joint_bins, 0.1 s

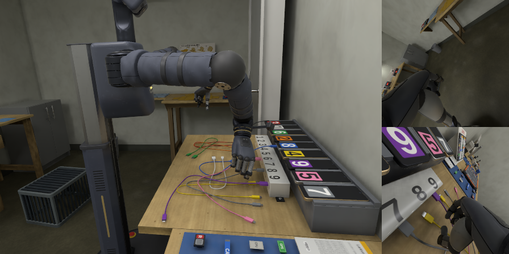R joints 90 36 -124 102 -100 95 -20, 431 -275 32, -19 1 -98, -8 -100 0, 8, tips 18 30 106, 18 63 108, 6 44 74, -10 41 66, -21 39 59. L joints 112 63 -130 111 -95 105 -28, 389 413 144, -18 -7 -98, 34 -94 0, 71, tips 15 12 123, 15 -104 124, 6 -43 74, -10 -40 67, -21 -39 60. Torso joints 709. Base. Camera 207 -1006 432, 7 96 -28, 99 -9 -5

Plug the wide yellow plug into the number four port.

125 126 128 124 126 126 127 23 128 128 128 128 128 128 128 128 128 128 128 128 128 128 128 128 128 128 128 128 128 128 190 128 128 128 128 128 128 128 128 128 128 128 128 128 128 128 128 128 128 128
